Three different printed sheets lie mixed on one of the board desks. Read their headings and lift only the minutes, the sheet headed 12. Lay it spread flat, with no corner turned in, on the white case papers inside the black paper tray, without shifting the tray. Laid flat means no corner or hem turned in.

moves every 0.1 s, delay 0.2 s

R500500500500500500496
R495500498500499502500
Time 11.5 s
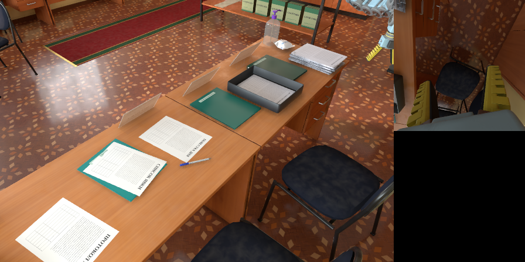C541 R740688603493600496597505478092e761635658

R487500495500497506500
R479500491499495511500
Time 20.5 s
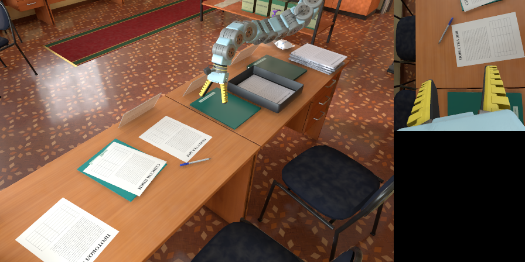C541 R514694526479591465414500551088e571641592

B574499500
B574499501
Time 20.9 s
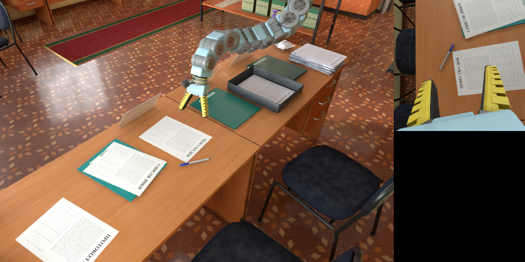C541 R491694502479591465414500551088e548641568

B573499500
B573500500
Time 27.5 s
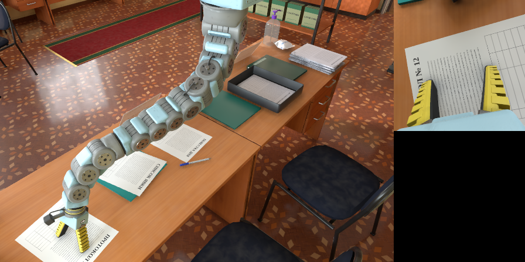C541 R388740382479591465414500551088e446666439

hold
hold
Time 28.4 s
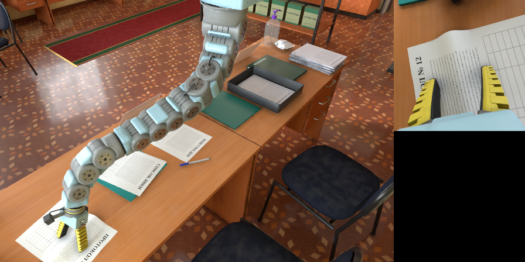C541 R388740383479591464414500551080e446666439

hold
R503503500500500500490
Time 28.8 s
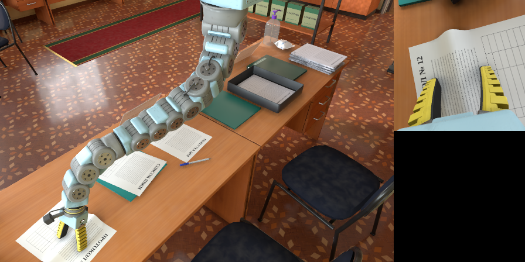C541 R388739383479591464414500551076e446666440

R505503499501500499490
R505503499500500499490
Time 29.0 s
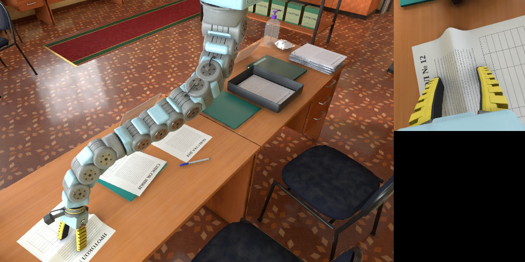C541 R389739382479591464414500551067e447667440

R505504499500500500490
R506504498500500500490
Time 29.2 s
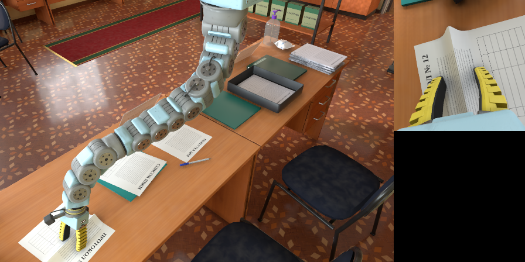C541 R389739382479591465414500551058e447666439

R505504499500500500490
R505505499500500499490
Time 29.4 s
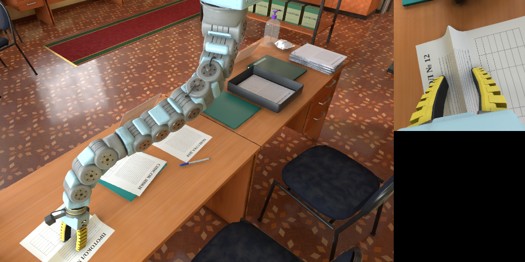C541 R390739382479591464414500551051e448667439

R505505499501500499490
R505505499501500500490
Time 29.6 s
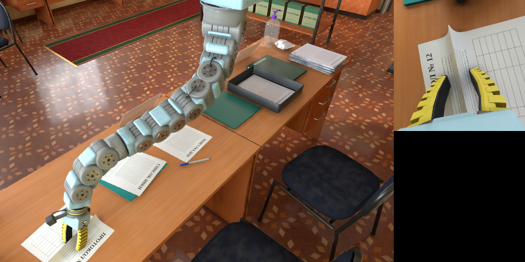C541 R391739381479591464414500551043e448668440

R504506500500500500490
R502505501500500500490
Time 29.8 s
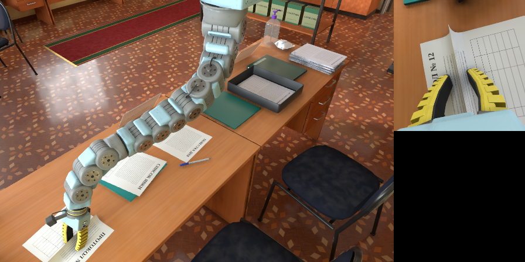C541 R391739381479591465414500551032e448667439

R501504501500500500490
R502501502500500499490
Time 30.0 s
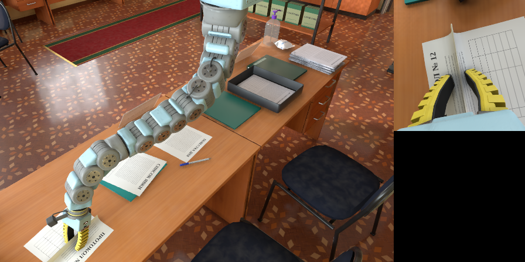C541 R391739381479591465414500551024e449668439

R501496503500500500491
R500485503500500500492
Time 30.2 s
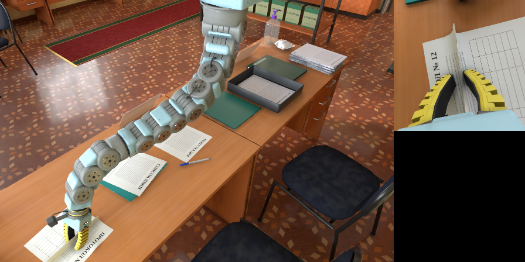C541 R392739381479591465414500551017e449668439

R500479503500500500489
R499487503
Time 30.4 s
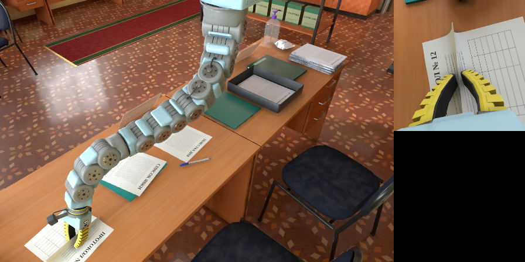C541 R392737381479591465414500551009e449668440

hold
hold
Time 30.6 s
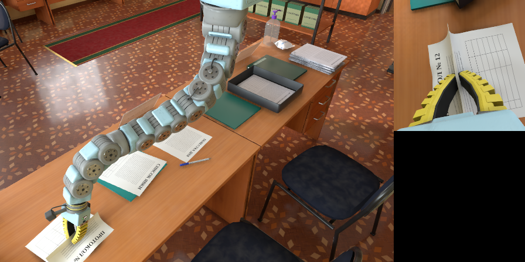C541 R392733382479591465414499551001e449668442

hold
R500489503
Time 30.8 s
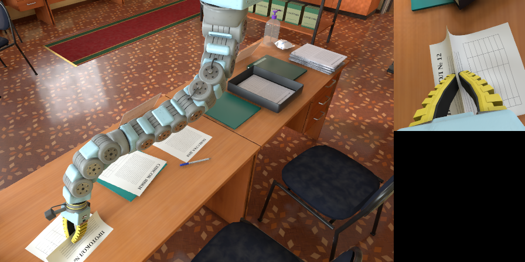C541 R392733382479591465414500551000e449668442

R500477506
R500469511
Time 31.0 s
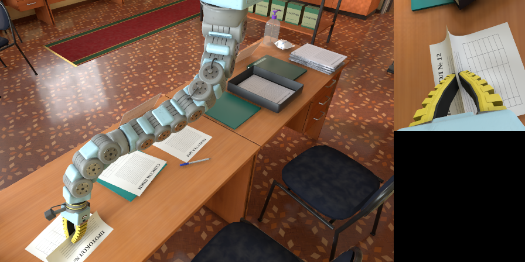C541 R392732382479591465414500551000e449668442

R499462516500501500500
R499459522500503500500
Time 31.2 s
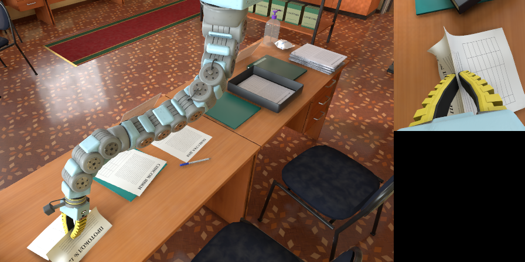C541 R392726384479591465414500551000e448667445

R499459528501504499500
R499462533501503498500
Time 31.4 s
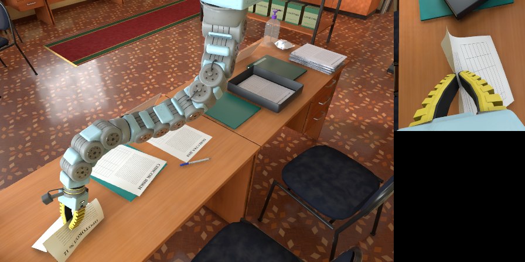C541 R392717388478591465415499552000e447666449

R499465538501503498500
R499469541501503498500
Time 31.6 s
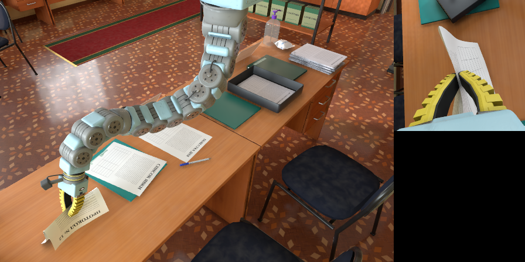C541 R392707394476591466417499555000e445664456

R499470542501503498500
R499468542501504498500
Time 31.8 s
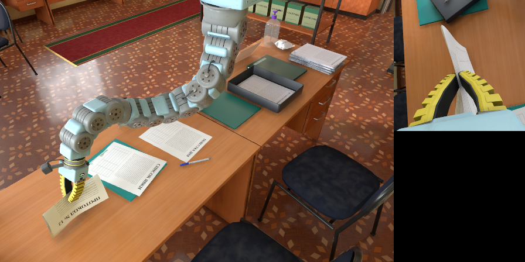C541 R393700403476591467418499557000e442662464

R500470541501504498500e491473539
R500474536501503498500
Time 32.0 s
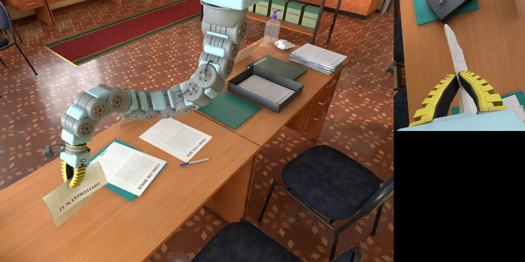C541 R393693413475591468420499559000e440659473

R500478531501502498500
R500484524501501498500
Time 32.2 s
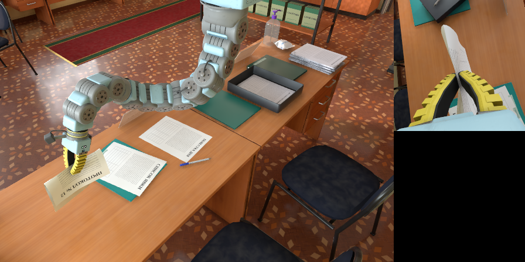C541 R393688419475591468421499561000e438654482

R500489515500501499500
R500494508500501499500
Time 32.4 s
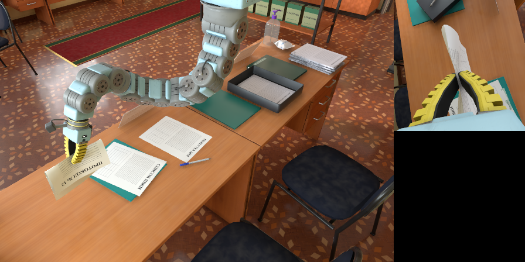C541 R393682428474592469422499563000e436650489

hold
hold
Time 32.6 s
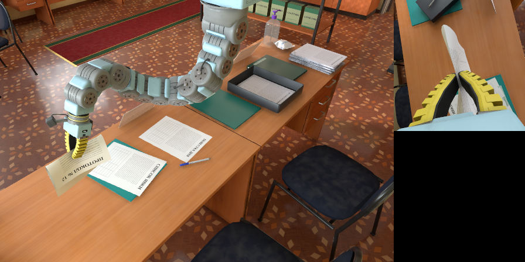C541 R393680430474592469423500563000e435648492

hold
hold
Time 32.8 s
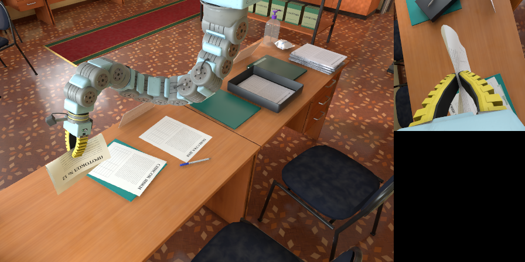C541 R393680430475592469423500564000e435648492

hold
hold
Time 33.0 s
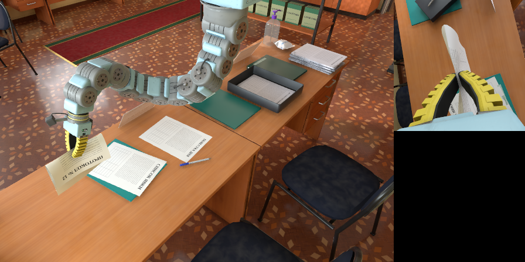C541 R393680430475592470423500564000e435648492

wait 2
B497500500
B493500500
B488500500
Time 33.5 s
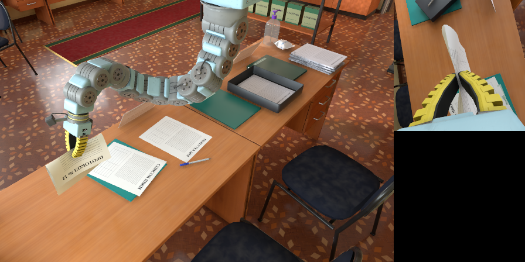C541 R393680430475592470423500564000e435648492

B484500500
B479501500
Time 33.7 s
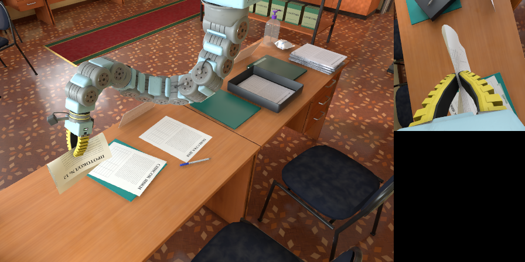C541 R394680432475592470423500564000e436648493

B475501500
B471500500
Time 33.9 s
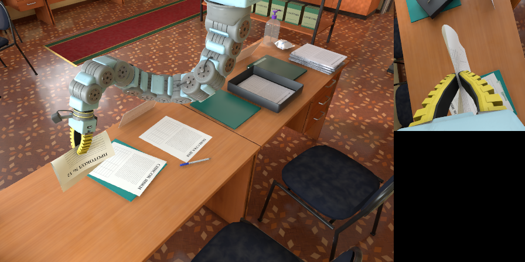C541 R397680435475592470423500564000e438648496

B467500500
B463501500
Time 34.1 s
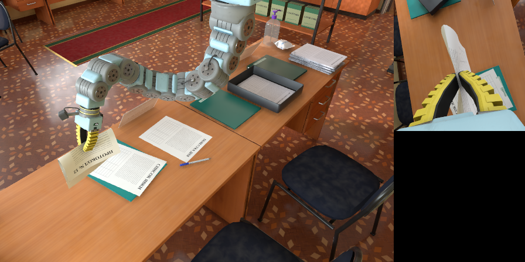C541 R401680439475592470423500563000e442648499

B460501499
B456501499
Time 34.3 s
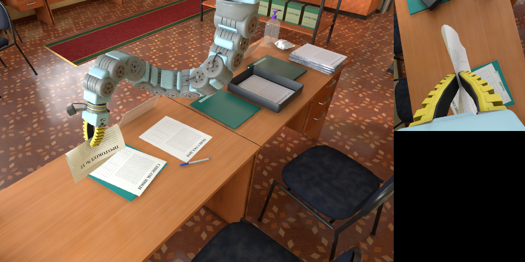C541 R406680445475592470423500564000e447648505

B453501500
B449500500
